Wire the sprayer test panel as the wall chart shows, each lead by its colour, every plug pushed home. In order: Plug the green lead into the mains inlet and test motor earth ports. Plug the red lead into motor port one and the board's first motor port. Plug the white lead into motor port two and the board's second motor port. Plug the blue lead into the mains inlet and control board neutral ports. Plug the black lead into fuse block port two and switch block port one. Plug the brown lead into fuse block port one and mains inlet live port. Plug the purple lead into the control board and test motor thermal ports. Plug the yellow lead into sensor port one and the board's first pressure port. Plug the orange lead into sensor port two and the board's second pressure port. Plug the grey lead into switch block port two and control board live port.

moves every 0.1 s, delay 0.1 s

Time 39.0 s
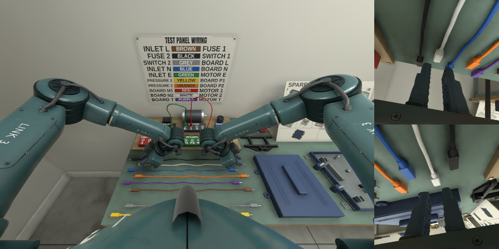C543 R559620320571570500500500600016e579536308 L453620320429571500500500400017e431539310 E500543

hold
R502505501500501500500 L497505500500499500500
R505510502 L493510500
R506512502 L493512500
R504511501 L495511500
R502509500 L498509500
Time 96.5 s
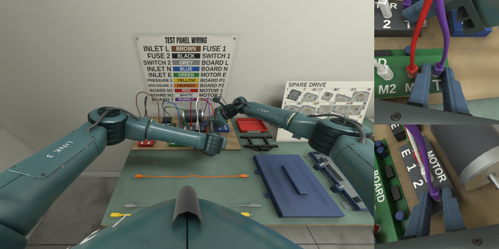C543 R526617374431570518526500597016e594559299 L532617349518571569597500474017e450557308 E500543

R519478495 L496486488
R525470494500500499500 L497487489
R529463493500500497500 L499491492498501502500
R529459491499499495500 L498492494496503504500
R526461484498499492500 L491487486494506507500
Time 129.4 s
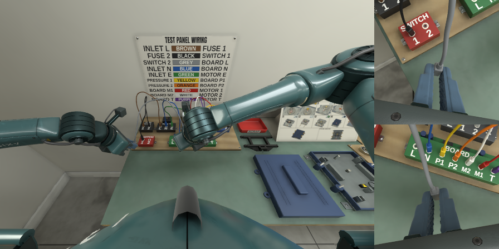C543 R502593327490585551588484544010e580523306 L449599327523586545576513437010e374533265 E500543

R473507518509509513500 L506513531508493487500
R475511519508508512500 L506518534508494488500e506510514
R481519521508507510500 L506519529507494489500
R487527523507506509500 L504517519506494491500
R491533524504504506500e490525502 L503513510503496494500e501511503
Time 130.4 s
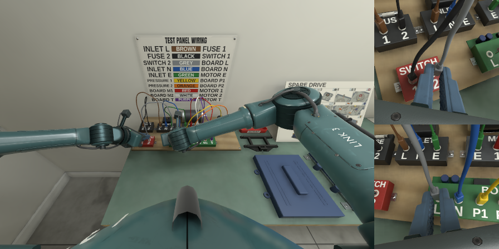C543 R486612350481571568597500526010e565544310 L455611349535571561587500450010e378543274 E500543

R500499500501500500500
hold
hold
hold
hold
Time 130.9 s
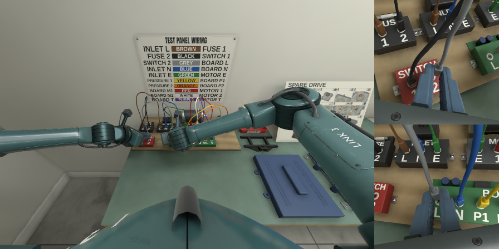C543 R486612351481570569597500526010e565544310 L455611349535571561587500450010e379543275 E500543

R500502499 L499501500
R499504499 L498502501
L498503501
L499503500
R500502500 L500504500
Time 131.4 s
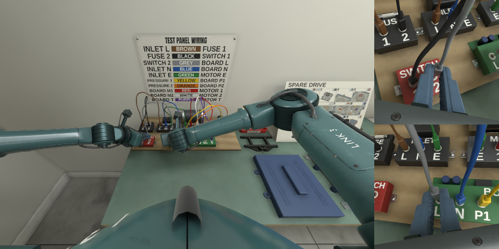C543 R486613350481570568597500526010e565545310 L455612349535571561587500450010e379543275 E500543

R500505500 L500506500
R500510500 L500510500
R500513500 L500512500
L500509499
R500507500
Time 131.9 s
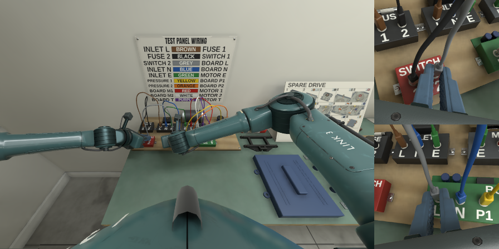C543 R486616351481570569597500526010e564547310 L454615350535570562587500450010e379545276 E500543

hold
L500504500
R500505500 L500505500
R501509500e498501500 L500509500
R501513500498500499500 L500513500498500501500
R500515500 L500515500
R500516500 L500516500
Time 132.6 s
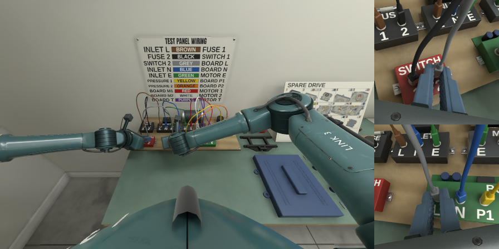C543 R486617351481569570597500526010e564548311 L454616350536570562587500450010e379547276 E500543

hold
hold
R501506500 L500506500498500501500
R501501500498500500500 L500501500
R501500500 L500500500499500500500
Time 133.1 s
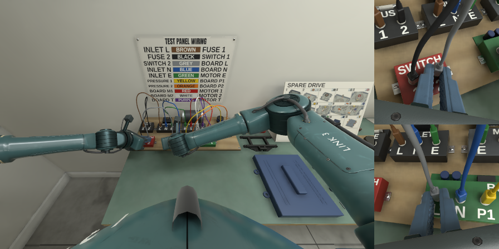C543 R486618351482569570597500526010e563548311 L454617350535570562587500450010e379547276 E500543

hold
hold
R501500500500500499510 L500500500499500500510
R501500500500500499507 L500500500500500500507
hold
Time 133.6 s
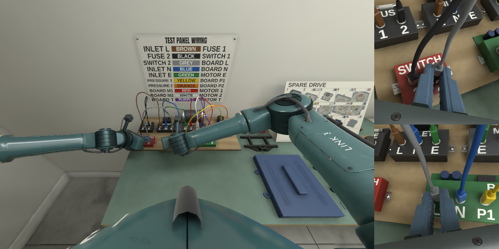C543 R486617351482570569597500526010e564548310 L454617349536570561587500450012e380547275 E500543

hold
R499499499 L500499499
R501494495 L497494495e497491497
R503488489 L495489491e494490492
R506478482 L494486489
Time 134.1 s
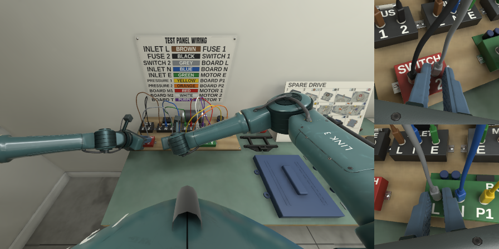C543 R486616350482570569597499526017e564547310 L454616348536570562587500450017e379546275 E500543

R507470476e510478501 L494487489499501501500
R508465473497498497500 L496489492498502503500
R508463473495496494500 L497489492496503506500
R512470475494494492500 L495482481495505508500
R516481477494493491500 L493475468495506510500e492481482
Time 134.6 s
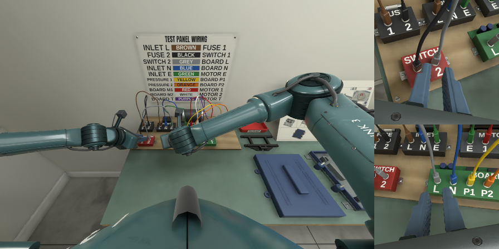C543 R489599337482573566596497529017e569534310 L451608343534573559585502448017e376540270 E500543

R519489479492492489500 L493477464494506512500e493481484
R520494481490491487500 L496484467492507513500
R520498483490490486500 L498493474491508514500
R520498484490490486500 L499499479491508515500
R521499483490490486500 L500504484491508515500
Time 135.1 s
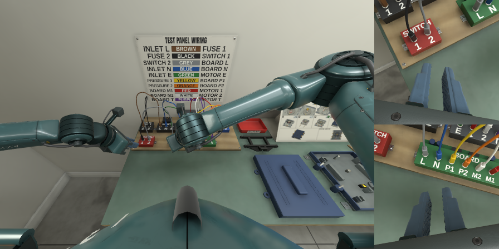C543 R499594326489585552588484545017e575525307 L449600327523586545576513437017e373533265 E500543

R522501482490490486500 L501507487491508514500
R523502482490491486500 L500509489492508514500
R524503482490491486500 L499510489492508514500
R525504481490490486500 L499510488492508514500
R525505480490490487500 L498509486492508514500
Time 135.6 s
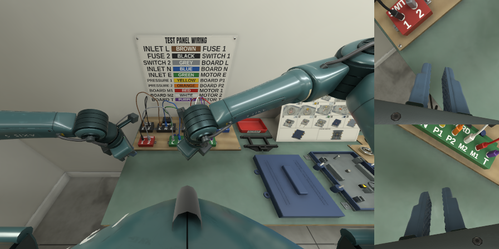C543 R511594316504594534572474564017e579520305 L448603319504596529561521424017e380528275 E500543

R527506480489490487500 L497508483491508514500e518491520
R528506480489490486500 L496506481491508514500e518490519
R528507480490491486500 L496505479492508514500
R528508479491491486500 L496505478492508514500
R528510479490490486500 L495505478492508514500
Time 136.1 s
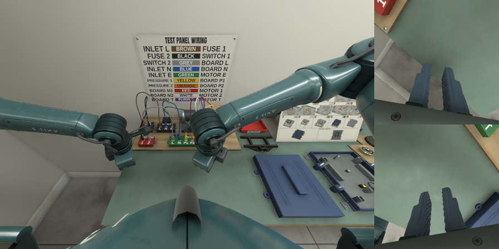C543 R525597305523596518552473581017e582519304 L447607310482597515543522413017e389524286 E500543

R528510480490490487528 L495505478492508514528
R527511481490490487500 L496507480491508514500
R525511481490490486500 L497508481491508514500
R524512482489490486500 L496509483492508515500
R524512482490490487500e490507504 L496509484492508514500
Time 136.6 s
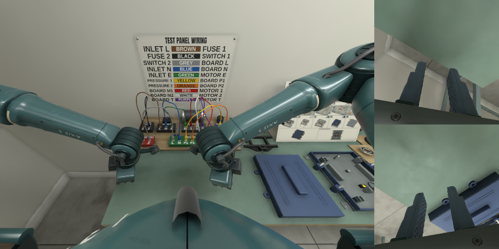C543 R539603295544590507529479593034e581522305 L444610299459591505524516404034e401524296 E500543

R524512482490490487500 L495509484492508514500
R523512482490490487500 L493509482492508514500e531508516
R527514479490490487500 L489508475492508514500e527512513
R532517477491491488500 L485505468492508513500e521514510
R528518480493494491500 L485505467494505509500
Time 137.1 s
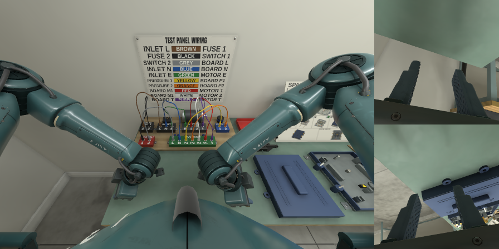C543 R552610284564577501507493600045e576527308 L441615289436577501506506400045e417529305 E500543

R520517485496496494500 L488505472496503505500
R510512492 L493504484
R503505497 L497501495
L500500500500500501500
L500500500
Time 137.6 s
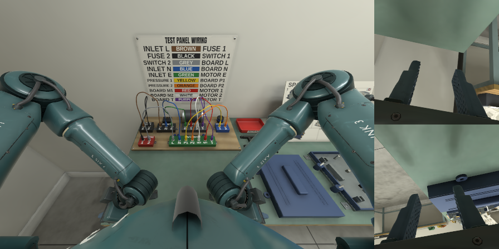C543 R561617278571571500500500600045e575535309 L436617278430571500500500400045e420534307 E500543

L500500500500500500500
hold
hold
hold
hold
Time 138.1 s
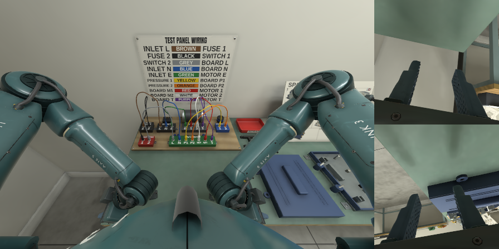C543 R561617278571571500500500600045e575535309 L436617278429571500500500400045e421535307 E500543

hold
hold
hold
hold
hold
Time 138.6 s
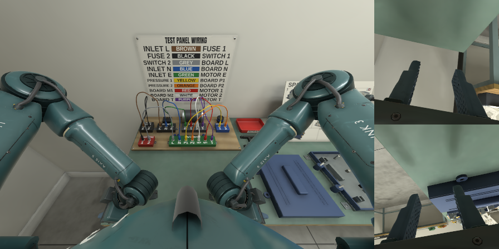C543 R561617278571571500500500600045e575535309 L436617278429571500500500400045e420535307 E500543

done
